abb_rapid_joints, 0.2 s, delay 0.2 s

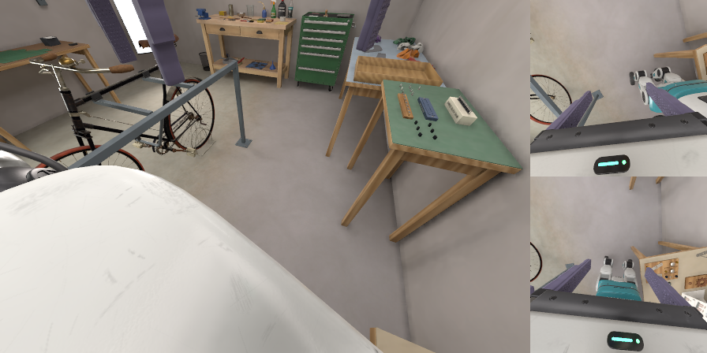R joints 155 -8 -122 55 -18 104 -127, 370 43 457, 0 0 -100, 0 -100 0, 128. L joints 23 134 13 107 144 -109 22, 244 367 415, 0 0 -100, 0 -100 0, 128. Torso joints 380. Base. Head 40 49. Camera 130 50 497, 51 42 -75, 64 -77 0
T_ROB_R: MoveAbsJ [154.5,-8.0,-121.6,55.0,-18.0,103.9,-127.5], vmax, fine, tool0;
T_ROB_R: g_MoveTo 128.0;
T_ROB_L: MoveAbsJ [23.4,133.8,12.7,107.4,143.9,-108.6,22.3], vmax, fine, tool0;
T_ROB_L: g_MoveTo 128.0;
Set_torso [380.3];
Set_base [0.0,0.0,0.0];
Set_head [39.7,48.8];

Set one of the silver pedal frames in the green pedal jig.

T_ROB_R: MoveAbsJ [154.4,-8.0,-121.7,54.9,-18.1,103.9,-127.6], vmax, fine, tool0;
T_ROB_L: MoveAbsJ [23.0,134.0,12.9,107.3,143.9,-108.4,22.3], vmax, fine, tool0;
Set_base [0.4,0.0,-6.6];
